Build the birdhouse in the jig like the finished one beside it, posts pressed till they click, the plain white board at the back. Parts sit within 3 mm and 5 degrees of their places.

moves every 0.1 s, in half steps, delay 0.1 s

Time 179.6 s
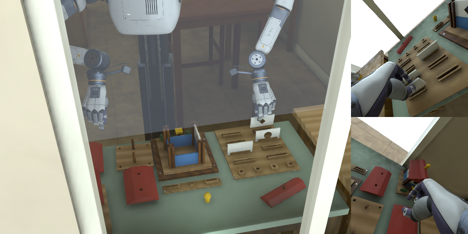C535 R427713551500600500494500400011t515528625i515565625m506543574r490540566l479539559e351658610 L570742598500600500485500599000t518459623i518442625m506457574r490459566l478461560e601630661

L436452476497534497500
L423458470497538497500
L417464469497540497500
L415466468497540497500
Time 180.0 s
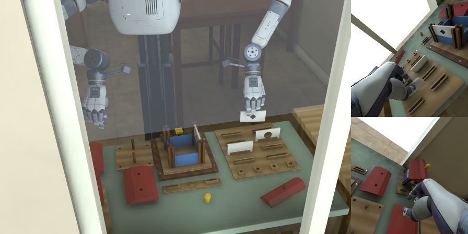C535 R427713551500600500494500400011t515528625i515565625m506543574r490540566l479539559e351658610 L558733593502600497508503600000t518459623i518442625m506457574r490459566l478461560e601627661

L417468471497540497500
L417468471497540497500
L417468469495540496500
L415466468495540496500
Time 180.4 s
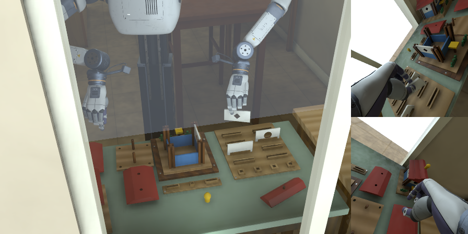C535 R427713551500600500494500400011t515528625i515565625m506543574r490540566l479539559e351658610 L542727587503600494534504594000t518459623i518442625m506457574r490459566l478461560e601632658

L415466468495540496500
L415466468497540497500
L417466469497540497500
L417466469497540497500e483546448
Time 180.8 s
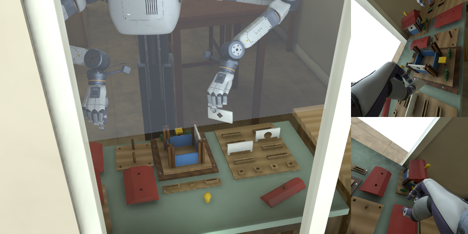C535 R427713551500600500494500400011t515528625i515565625m506543574r490540566l479539559e351658610 L525720581503600491558506581000t518459623i518442625m506457574r490459566l478461560e600642652

L417468469495540496500
L417468469495540496500
L417468469497540497500
L417466469496540499500
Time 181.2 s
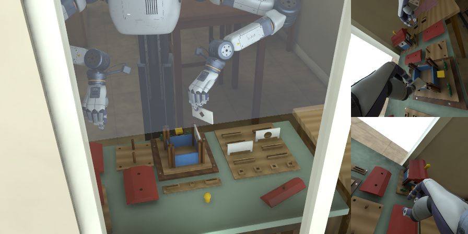C535 R427713551500600500494500400011t515528625i515565625m506543574r490540566l479539559e351658610 L509714575503599487578506563000t518459623i518442625m506457574r490459566l478461560e596651641

L417468469496540499500
L417474469495538496500
L417484469495538496500
L425508473497536497500
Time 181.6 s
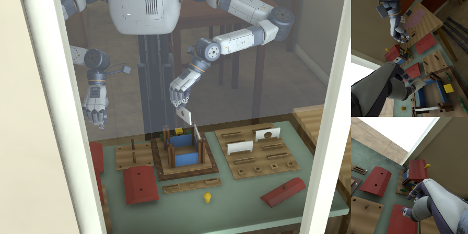C535 R427713551500600500494500400011t515528625i515565625m506543574r490540566l479539559e351658610 L493708568501599484592506540000t518459623i518442625m506457574r490459566l478461560e588658627

L440530477497534497500
L461544485497528497500
L481546493496524499500
L494542498498516499500
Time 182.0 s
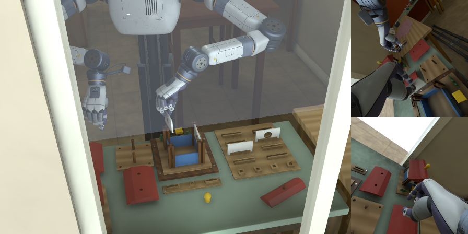C535 R426713551500600500494500400011t515528625i515565625m506543574r490540566l479539559e351658610 L482713564499598482598504519000t518459623i518442625m506457574r490459566l478461560e578664616

L501532502
L502518501500502500500
L500506500
hold
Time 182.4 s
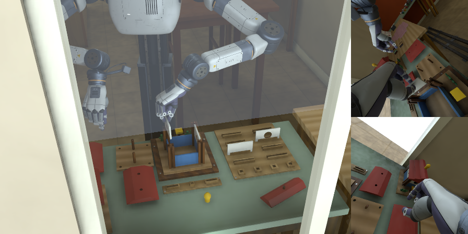C535 R427713551500600500494500400011t515528625i515565625m506543574r490540566l479539559e351658610 L482719564498598481599504513000t518459623i518442625m506457574r490459566l478461560e577666616

hold
hold
L502498501501504502500e501490496
L502500501503506503500
L502504499503506503500
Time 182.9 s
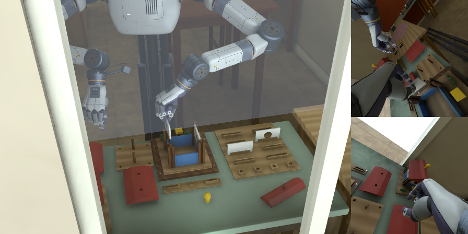C535 R427713551500600500494500400011t515528625i515565625m506543574r490540566l479539559e351658610 L482719564497598482599505512000t518459623i518442625m506457574r490459566l478461560e577666615

L500510500
L500512500
L500514500
L500514500
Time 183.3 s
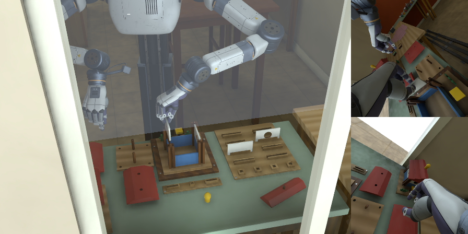C535 R427713551500600500494500400011t515528625i515565625m506543574r490540566l479539559e351658610 L482721564496599483599506510000t518459623i518442625m506457574r490459566l478461560e577666615

L499512502
hold
L499504502502500501500
L500502500506500502500
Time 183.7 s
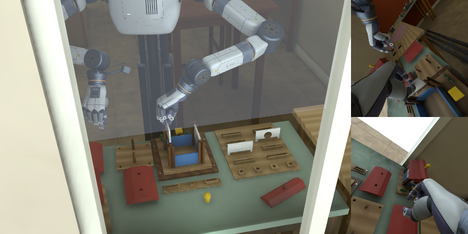C535 R427713551500600500494500400011t515528625i515565625m506543574r490540566l479539559e351658610 L482722564496599483599506510000t518459623i518442625m506457574r490459566l478461560e576667616

L501504498510500503500
L500506494510500503500
L500508494510500501500
L502510494510500501500
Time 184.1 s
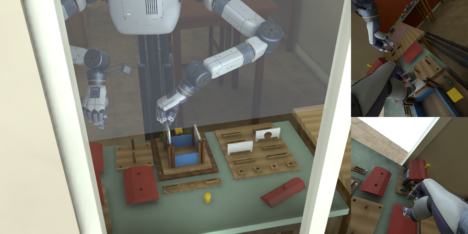C535 R427713551500600500494500400011t515528625i515565625m506543574r490540566l479539559e351658610 L482724564495599489599507510000t518459623i518442625m506457574r490459566l478461560e576667615

L502510494510500503500
L501512496
L501512496
L501508498501500498500
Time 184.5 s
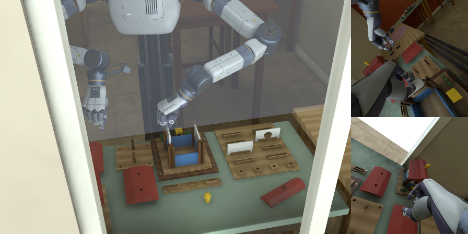C535 R427713551500600500494500400011t515528625i515565625m506543574r490540566l479539559e351658610 L482726563493600494599507511000t518459623i518442625m506457574r490459566l478461560e574668614

hold
hold
L500516500
L500532500
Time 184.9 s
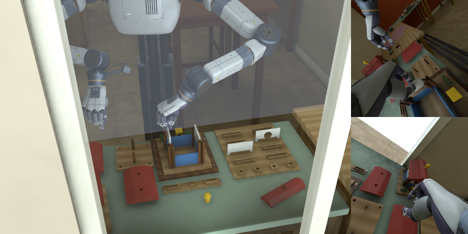C535 R427713551500600500494500400011t515528625i515565625m506543574r490540566l479539559e351658610 L482726563494600495599506511000t518459623i518442625m506457574r490459566l478461560e574668614

L499542502
L500534500
L500526500
L500518500
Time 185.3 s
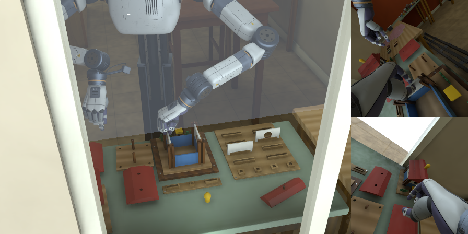C535 R427713551500600500494500400011t515528625i515565625m506543574r490540566l479539559e351658610 L482733563494600495599506511000t518459623i518442625m506457574r490459566l478461560e572671614

L499510502
L500504500
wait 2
Lt500497499i500503499
Lt500501500i500501500
Lt500502500i500498500
Lt500504500i500496500
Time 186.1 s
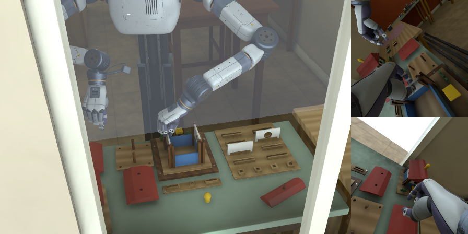C535 R427713551500600500494500400011t515528625i515565625m506543574r490540566l479539559e351658610 L482735563494600494599506511000t518460624i517441625m506457574r490459566l478461560e572672614

Lt499513500i499489500
Lt498514501
Li498494501
hold
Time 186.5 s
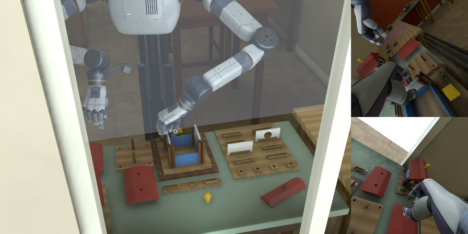C535 R427713551500600500494500400011t515528625i515565625m506543574r490540566l479539559e351658610 L482735563494600495599506511013t517472624i517431625m506457574r490459566l478461560e572672615

L500498500t499502500i499500500
L500496500
L500490500t499501500
L500484500
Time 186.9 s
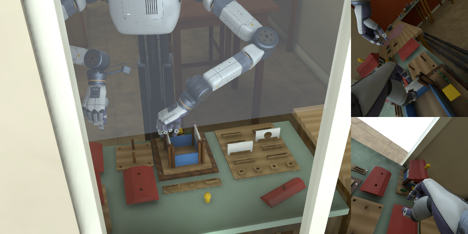C535 R427713551500600500494500400011t515528625i515565625m506543574r490540566l479539559e351658610 L482735563494600494599506511016t516475624i515431625m506457574r490459566l478461560e572672615

L500470500
L500456500
L510452501502494501500
L531462500502482501500
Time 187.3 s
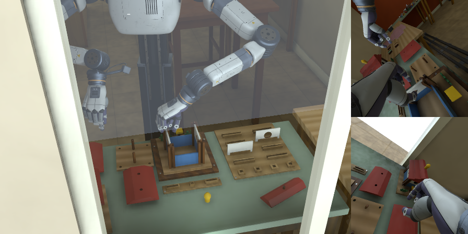C535 R427713551500600500494500400011t515528625i515565625m506543574r490540566l479539559e351658610 L482728563494600494599506511017t515476624i515431625m506457574r490459566l478461560e573670614

L551480502502470501500
L562490503502462501500
L563496503502460501500
L563500503502460501500e542472543
